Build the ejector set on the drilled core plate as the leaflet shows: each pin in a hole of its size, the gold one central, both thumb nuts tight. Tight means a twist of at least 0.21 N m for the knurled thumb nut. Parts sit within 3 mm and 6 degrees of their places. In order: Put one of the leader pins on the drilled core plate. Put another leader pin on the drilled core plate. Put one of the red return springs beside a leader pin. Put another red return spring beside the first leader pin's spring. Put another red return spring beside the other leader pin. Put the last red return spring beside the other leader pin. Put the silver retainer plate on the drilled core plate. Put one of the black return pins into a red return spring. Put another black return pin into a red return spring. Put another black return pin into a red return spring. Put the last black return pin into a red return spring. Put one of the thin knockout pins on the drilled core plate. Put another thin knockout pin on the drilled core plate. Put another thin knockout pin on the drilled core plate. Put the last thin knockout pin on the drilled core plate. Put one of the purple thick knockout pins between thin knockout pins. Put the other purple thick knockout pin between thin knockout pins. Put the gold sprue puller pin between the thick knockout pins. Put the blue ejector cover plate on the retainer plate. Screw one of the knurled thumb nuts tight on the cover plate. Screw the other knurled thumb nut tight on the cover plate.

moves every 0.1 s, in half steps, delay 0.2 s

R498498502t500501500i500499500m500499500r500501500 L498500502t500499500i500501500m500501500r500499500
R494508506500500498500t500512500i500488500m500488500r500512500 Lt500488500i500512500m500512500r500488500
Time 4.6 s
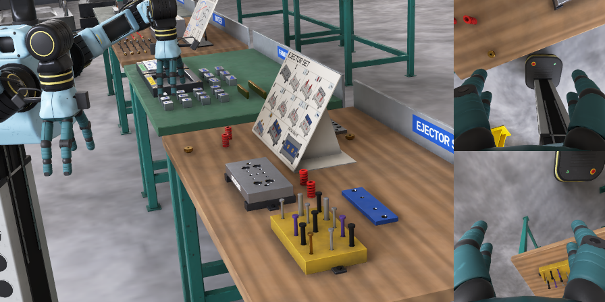C519 R418600541500600500512500599112t519434631i519566631m481566631r481434631e344548558 L452609704500600500488500401112t519566631i519434631m481434631r481566631e426567775

R487524513
R476548524499500492500t500511500i500489500m500489500r500511500 Lt500489500i500511500m500511500r500489500
R465572537499500488500t500511499i500490499m500490499r500510499 Lt500489500i500511500m500511500r500489500
R456590545497500484500t500511500i500490500m500490500r500511500 Lt500489500i500511500m500511500r500489500
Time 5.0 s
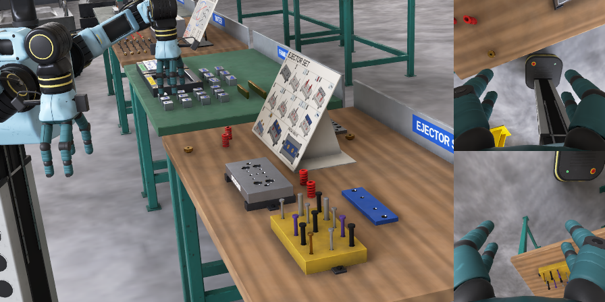C519 R417603542501600500512500599092t519446631i519554632m481554632r481446632e341549559 L452609704500600500488500401092t519554631i519445631m481445631r481555631e427567775

R452598550499500482500t500511500i500489500m500489500r500511500 Lt500489500i500511500m500511500r500489500
R456588547499500484500t500512500i500489500m500489500r500511500e439514529 Lt500489500i500510500m500510500r500489500
R465570537501500488500t500512500i500489500m500489500r500511500e453524516 Lt500489500i500511500m500511500r500489500
R478544526t500512500i500489500m500489500r500511500e469526506 Lt500489500i500511500m500511500r500489500
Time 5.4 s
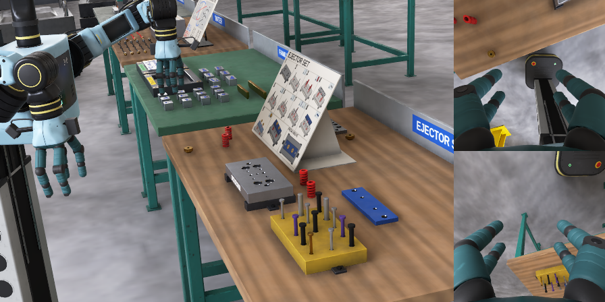C519 R410618549511599498512500599066t519460631i519543631m481543631r481458631e330550564 L452609704500600500488500401067t519540631i519457632m481457632r481543631e427567775

Rt500512500i500488500m500488500r500512500e486518499 Lt500488500i500511500m500511500r500488500
R494508506t500512500i500488500m500488500r500512500 Lt500488500i500512500m500512500r500488500
Rt500506500i500488500m500488500r500512500 Lt500488500i500512500m500512500r500488500
Rt500505500i500494500m500494500r500506500 Lt500494499i500513499m500513499r500488499
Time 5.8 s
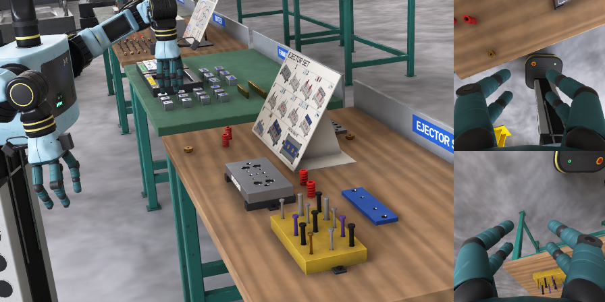C519 R408624552514599499512500599035t519477631i519528632m481528632r481473632e327554564 L452609704500600500488500401036t519524632i519472632m481472632r481528632e427567775

Ri500494500m500494500r500506500 Lt500495499i500506499m500506499r500494499
Rt500504499i500495499m500495499r500505499 Lt500498499i500502499m500502499r500498499
R498500502t500508497i500488496m500488496r500512496 Lt500494499i500506498m500506498r500494498
Rt500501500i500498500m500498500r500501500 L498498502t500501500i500501500m500501500r500499500
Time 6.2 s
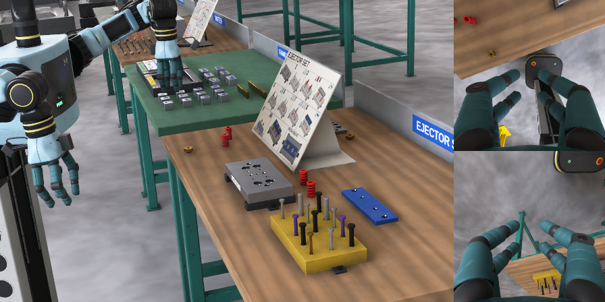C519 R408624552514599499512500599023t519481631i519520631m481520631r481480631e326554564 L452609704500600500488500401022t519518631i519480631m481480631r481520631e427567775

R496498502t500498501 L496498504t500496499i500508498m500508498r500492498
Lt500501501i500498501m500498501r500502501
Lt500496499i500505499m500505499r500495499
Lt500502501i500498501m500498501r500502501
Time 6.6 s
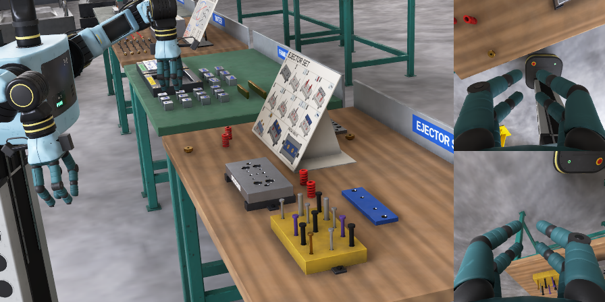C519 R408624552513599499512500599021t519481631i519518631m481518631r481481631e326554565 L452609704500600500488500401015t519515630i519484630m481484630r481515630e426567775

Ri500501500m500501500
hold
B501499500
B505496500
B512489501
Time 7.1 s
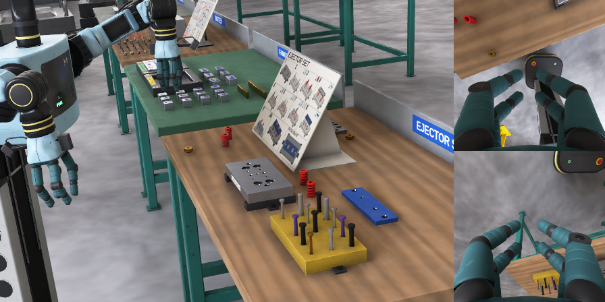C519 R408624552513599499512500599022t519481631i519519631m481519631r481481631e326554565 L452609704500600500488500401018t519517631i519483631m481483631r481517631e426567775

B520481501
R504504494500500500500 B528473501
B536467501
B542462502
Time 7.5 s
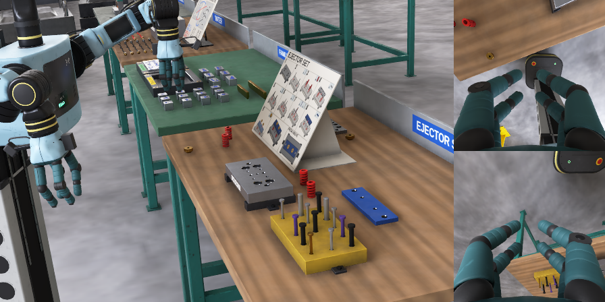C519 R412623547514599498512500599022t519481631i519519631m481519631r481481631e333553556 L456609699500600499488500401018t519517631i519483631m481483631r481517631e433567767

B546458502
B548455502
B550453502
B550453503
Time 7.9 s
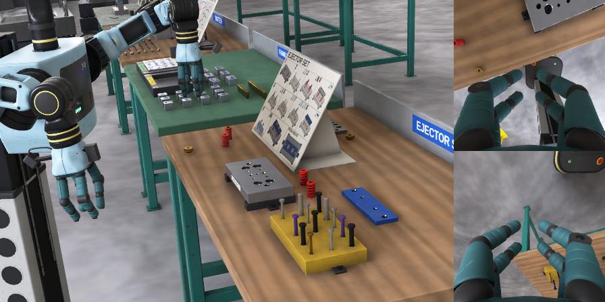C519 R429624528514599498512500599022t519481631i519519631m481519631r481481631e350553537 L473609680500600500489500401018t519517631i519483631m481483631r481517631e449567748

B549455503
B546457502
B542461501
B537466501
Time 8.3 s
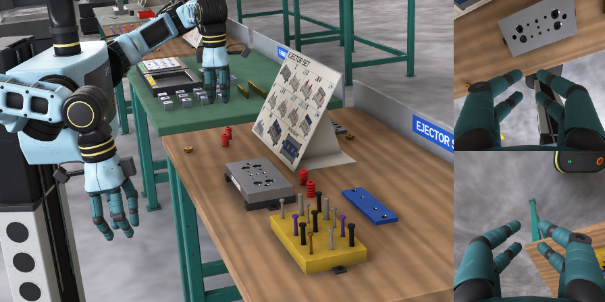C519 R451624504514599499511500599022t519481631i519519631m481519631r481481631e369553516 L493609656500600500489500401018t519517631i519483631m481483631r481517631e466567727

B530473502
B523479501
B514487501
B506494500
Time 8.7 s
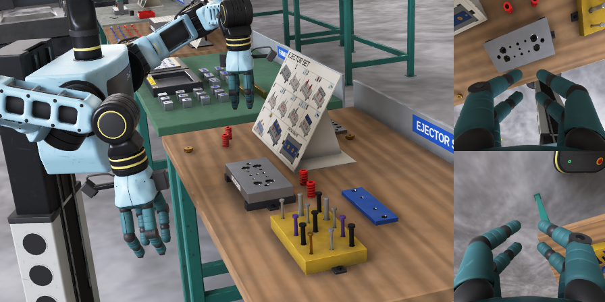C519 R463625492514599499510500599022t519481631i519519631m481519631r481481631e381553502 L504609644500600500490500401018t519517631i519483631m481483631r481517631e477567715

hold
hold
hold
hold
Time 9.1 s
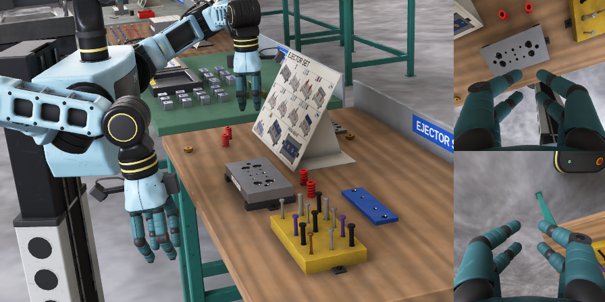C519 R464624490514599499511500599022t519481631i519519631m481519631r481481631e382553501 L506609642500600500490500401018t519517631i519483631m481483631r481517631e479567713

hold
hold
hold
hold
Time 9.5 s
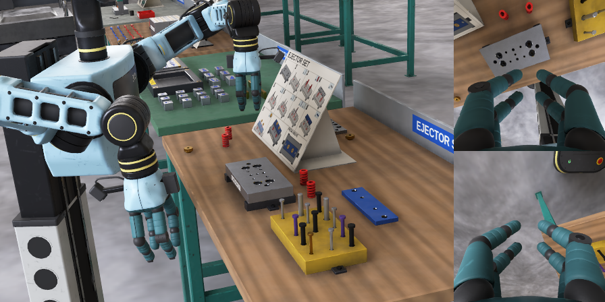C519 R465624489514599499511500599022t519481631i519519631m481519631r481481631e383553500 L506609642500600500490500401018t519517631i519483631m481483631r481517631e479567713

hold
hold
L508512485500508502500
L515524465501516506500
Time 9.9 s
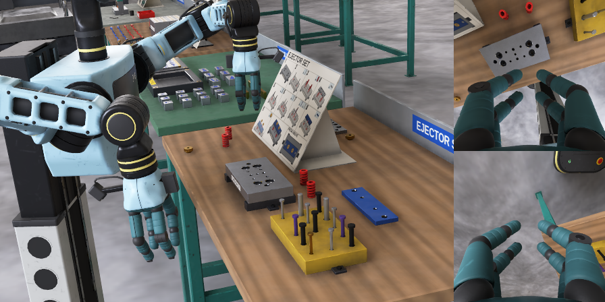C519 R464624490514599499511500599022t519481631i519519631m481519631r481481631e383553500 L506609642500600500490500401018t519517631i519483631m481483631r481517631e479567713

L533544435503534512500
L545558412504550518500
L557570395508566523500
L561576385510576523500
